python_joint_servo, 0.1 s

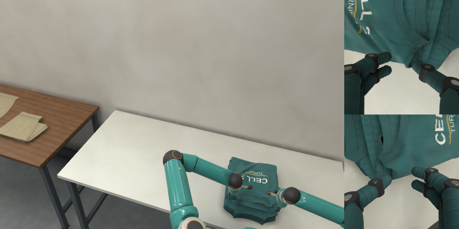R joints 72 53 -63 120 50 -82 81, 494 -116 143, 52 8 -85, 85 -3 52, 29, tips 0 -24 145, 12 23 146, -12 23 147. L joints 99 54 -94 118 -123 66 -82, 493 98 145, 52 -6 -85, -86 -5 -51, 30, tips 0 24 146, 12 -23 147, -12 -23 147. Torso joints 483. Base. Camera -492 159 1319, 77 23 -60, 30 -95 2
right.servo_j([1.263, 0.933, -1.101, 2.090, 0.874, -1.436, 1.420])
right.gripper.move(0.029)
right.move_thumb(0.000, -0.024, 0.145)
right.move_index(0.012, 0.023, 0.146)
right.move_middle(-0.012, 0.023, 0.147)
left.servo_j([1.725, 0.947, -1.639, 2.067, -2.139, 1.147, -1.428])
left.gripper.move(0.030)
left.move_thumb(0.000, 0.024, 0.146)
left.move_index(0.012, -0.023, 0.147)
left.move_middle(-0.012, -0.023, 0.147)
torso.move(0.483)
base.move(0.000, 0.000, 0.000)

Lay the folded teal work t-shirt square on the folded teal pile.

right.servo_j([1.261, 0.919, -1.148, 2.084, 0.814, -1.438, 1.434])
right.gripper.move(0.030)
right.move_middle(-0.012, 0.023, 0.146)
left.servo_j([1.709, 0.910, -1.663, 2.066, -2.210, 1.185, -1.383])
